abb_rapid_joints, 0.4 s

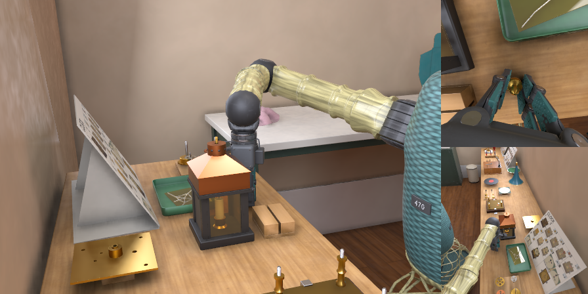R joints 115 62 75 132 -78 -87 -87, 537 -232 22, 0 0 -100, -43 -90 -1, 24. Torso joints 415. Camera 846 747 462, -24 -93 -28, -97 26 -4
MoveAbsJ [114.5,62.1,74.7,132.1,-77.5,-87.1,-86.5], vmax, fine, tool0;
g_MoveTo 24.5;
Set_torso [415.2];

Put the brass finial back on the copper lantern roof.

MoveAbsJ [117.3,61.8,75.9,131.1,-74.0,-89.1,-89.1], vmax, fine, tool0;
g_MoveTo 0.0;
